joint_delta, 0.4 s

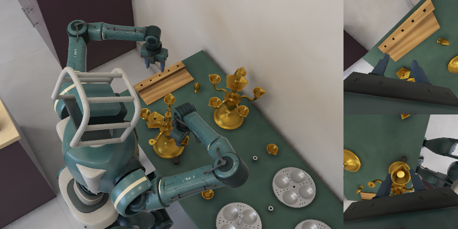R joints 125 28 -113 125 -67 67 -23, 325 -68 984, 1 4 -100, -94 -33 -2, 46. L joints 92 64 -91 105 91 -90 -103, 443 317 936, 0 -1 -100, 59 -80 1, 59. Torso joints 360. Base. Camera -124 -665 2403, 29 43 -86, 83 -56 0

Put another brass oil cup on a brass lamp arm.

R502496488502496487501495 L499500499500499501500500 T501 B500500500
